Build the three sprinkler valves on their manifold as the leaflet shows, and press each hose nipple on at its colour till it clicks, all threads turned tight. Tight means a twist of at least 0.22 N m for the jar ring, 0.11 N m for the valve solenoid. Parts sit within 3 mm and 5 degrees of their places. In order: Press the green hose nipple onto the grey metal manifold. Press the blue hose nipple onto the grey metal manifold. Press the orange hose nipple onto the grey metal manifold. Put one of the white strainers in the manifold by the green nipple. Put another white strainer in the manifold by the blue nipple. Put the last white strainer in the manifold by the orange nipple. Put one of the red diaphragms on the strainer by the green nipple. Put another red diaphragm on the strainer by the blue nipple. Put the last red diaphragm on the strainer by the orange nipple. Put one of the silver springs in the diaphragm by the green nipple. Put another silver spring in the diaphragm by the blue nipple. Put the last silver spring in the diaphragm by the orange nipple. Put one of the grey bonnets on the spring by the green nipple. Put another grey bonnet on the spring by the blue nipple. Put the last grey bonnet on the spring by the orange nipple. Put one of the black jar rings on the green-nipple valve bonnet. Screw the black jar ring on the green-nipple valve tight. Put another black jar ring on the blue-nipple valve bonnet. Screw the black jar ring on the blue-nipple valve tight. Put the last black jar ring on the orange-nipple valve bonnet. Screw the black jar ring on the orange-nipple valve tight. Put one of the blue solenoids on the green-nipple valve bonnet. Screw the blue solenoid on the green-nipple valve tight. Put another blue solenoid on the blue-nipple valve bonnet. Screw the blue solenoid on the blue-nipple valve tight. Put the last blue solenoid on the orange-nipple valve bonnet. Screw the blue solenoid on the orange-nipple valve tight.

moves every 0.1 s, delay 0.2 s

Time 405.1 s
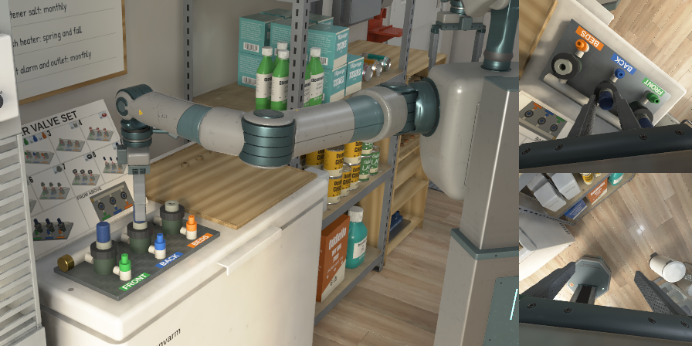C523 R650636767500600500598500522128e732590763 L438686612500600500536500407038e507618563

L501498499500441500500
L502498499500441500500
L501499499500441500500
L501499499500440500500e499497501
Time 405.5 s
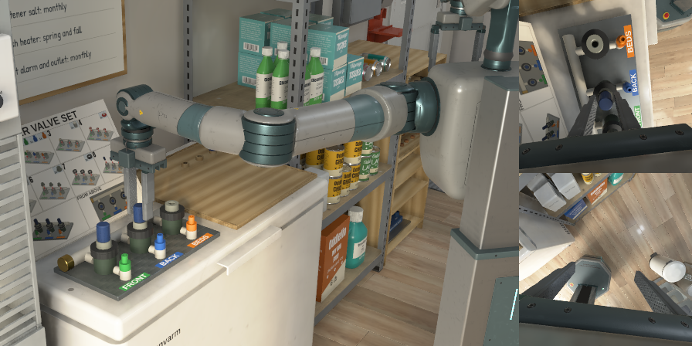C523 R650636767500600500598500522128e732590763 L438686612500600500590500457038e507617563

L501499500500440500500
L502499500500440500500
L502499500500441500500e498497502
L502499499500441500500
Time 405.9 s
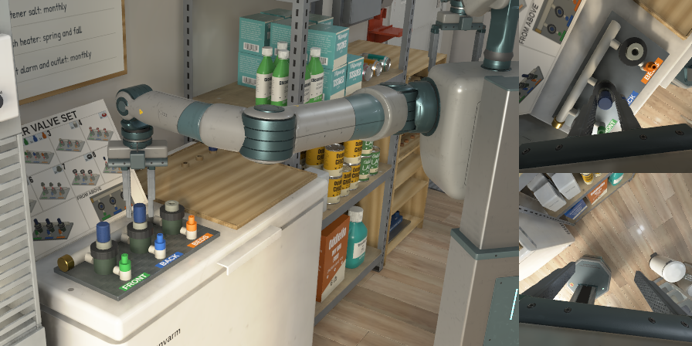C523 R650636767500600500598500522128e732590763 L437686612500600500595500531038e507615564

L501498499500441500500
L501498499500440500500
L501499499500451500500e498497502
L501499499500472500500
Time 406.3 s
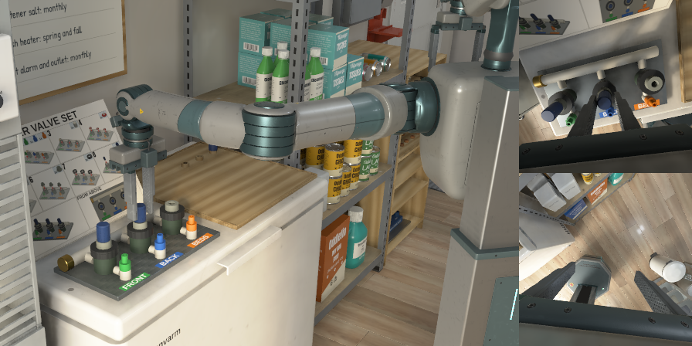C523 R650636767500600500598500522128e732590763 L438686612500600500548500588038e507613564

hold
hold
hold
L501499500500500501485
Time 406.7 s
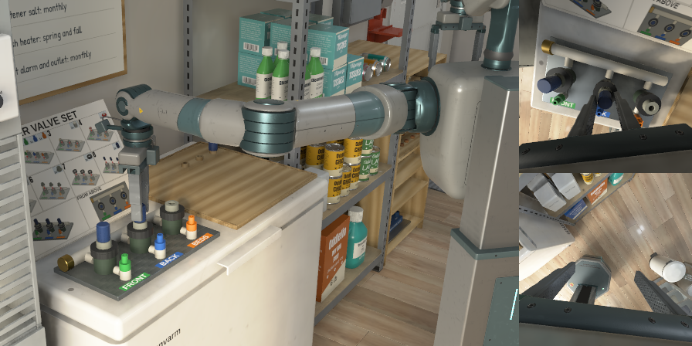C523 R650636767500600500598500522128e732590763 L438686612500600500515500599038e507613564

hold
hold
hold
L501499500501504500500
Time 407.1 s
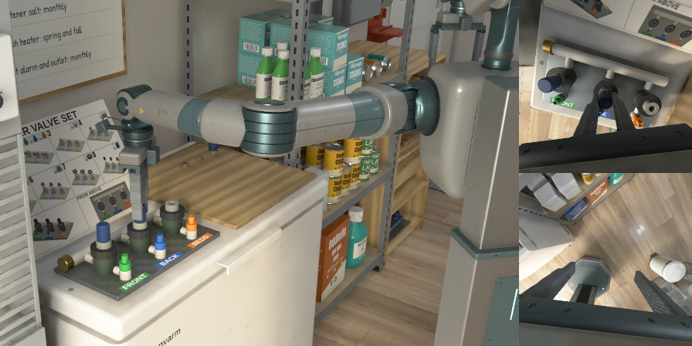C523 R650636767500600500598500522128e732590763 L438686612500600500515500599027e508613564

L501499500501523500500
L501499500500544500500
L502499500500559500500e499507500
L502499500500564500500
L502499501500565500500
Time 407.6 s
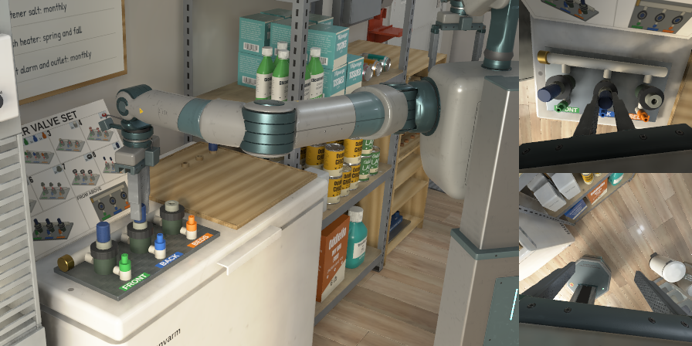C523 R650636767500600500598500522128e732590763 L437686612500600500539500592027e507613564

L502499501500565500500
L502499501500565500500e499507500
L502499501500565500500
L502499501500565500500
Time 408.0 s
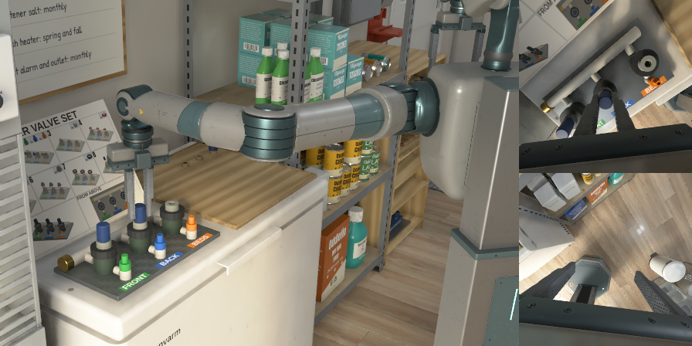C523 R650636767500600500598500522128e732590763 L437686612500600500597501525027e508616563

L502499501500566500500
L502499501500566500500e498506501
L503499501500565500500
L503499501500565500500
